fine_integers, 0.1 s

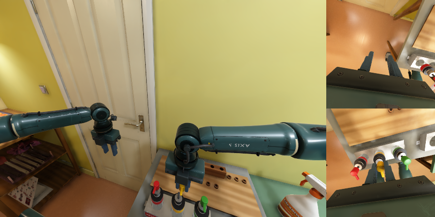R 354 36 190, 0 0 -100, -1 -100 0, 20. L 402 380 191, 1 0 -100, 1 -100 0, 40. Base. Camera 117 28 588, 86 28 -42, 31 -95 0
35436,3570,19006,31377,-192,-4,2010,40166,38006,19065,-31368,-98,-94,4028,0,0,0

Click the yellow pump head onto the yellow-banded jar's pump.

35153,3795,18806,31377,-217,-8,863,40167,38028,19056,-31373,-99,-98,4028,-20,0,1
